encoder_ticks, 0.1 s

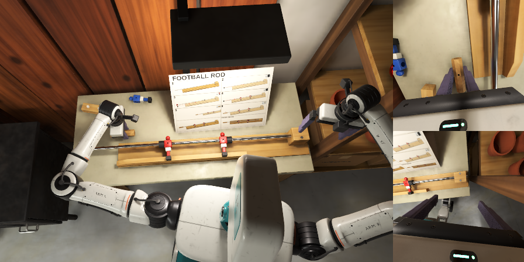R joints 149 43 -123 93 -50 100 -139, 414 -259 303, 0 0 -100, 0 -100 0, 128. L joints 67 90 -71 103 -91 86 -63, 364 508 16, 0 0 -100, -97 -25 0, 29. Torso joints 213. Base. Camera 9 108 1216, 33 6 -94, 19 -98 0
3742,2536,650,3103,1482,3188,468,128,2805,3076,1244,3216,1013,3027,1327,29,213,0,0,2048

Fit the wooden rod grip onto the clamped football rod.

3742,2537,650,3103,1482,3188,468,128,2811,3077,1253,3216,1017,3042,1327,17,213,0,0,2048
